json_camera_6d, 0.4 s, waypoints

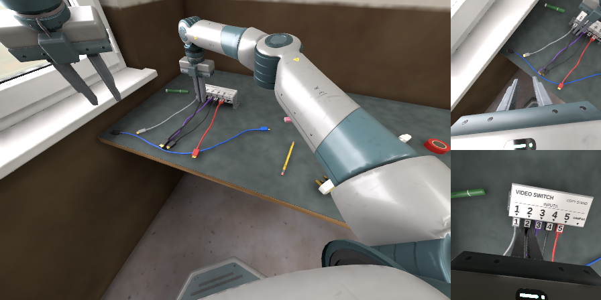R -107 -234 753, 2 63 77, 93 27 -24, 7. L -282 -126 387, -15 40 90, 91 -30 28, 38. Camera 1252, 0 -67 -74
{"right": {"position": [-0.107, -0.234, 0.753], "rotation": [0.362, -0.725, 0.586, 0.932, 0.271, -0.241], "gripper": 0.007}, "left": {"position": [-0.282, -0.126, 0.387], "rotation": [-0.384, -0.866, 0.320, 0.912, -0.300, 0.281], "gripper": 0.038}}

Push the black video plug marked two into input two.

{"right": {"position": [-0.107, -0.234, 0.753], "rotation": [0.369, -0.727, 0.579, 0.929, 0.277, -0.245], "gripper": 0.000}, "left": {"position": [-0.281, -0.127, 0.389], "rotation": [-0.383, -0.866, 0.321, 0.911, -0.299, 0.283], "gripper": 0.038}}
